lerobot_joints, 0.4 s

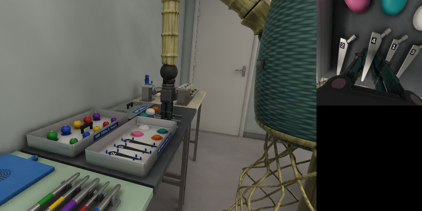R joints 130 5 -6 131 -51 2 53, 513 -288 27, 0 0 -100, -17 -99 0, 22. Torso joints 704. Base. Camera 403 613 320, 17 -95 -25, -98 -18 4
{"j1.pos": 130.4, "j2.pos": 5.1, "j3.pos": -6.1, "j4.pos": 131.3, "j5.pos": -50.9, "j6.pos": 1.5, "j7.pos": 52.9, "grip.pos": 20, "t1.pos": 704.3, "forward.pos": 0.0, "left.pos": 0.0, "turn_left.pos": 0.0}

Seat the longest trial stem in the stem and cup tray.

{"j1.pos": 138.5, "j2.pos": 8.3, "j3.pos": -1.1, "j4.pos": 133.3, "j5.pos": -49.0, "j6.pos": -7.6, "j7.pos": 52.3, "grip.pos": 14, "t1.pos": 704.4, "forward.pos": 0.0, "left.pos": 0.0, "turn_left.pos": 0.0}
